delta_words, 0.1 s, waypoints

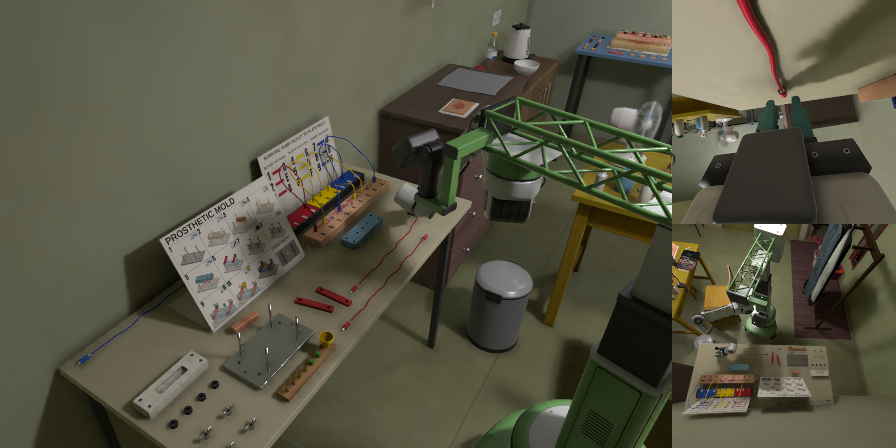R 300 1049 1617, 32 64 70, -91 0 42, 22. Base. Camera 1086, 0 57 82, 100 1 0

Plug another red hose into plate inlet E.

R right 7 down 15 away 11 ccw 1 tipleft 1 B500500500
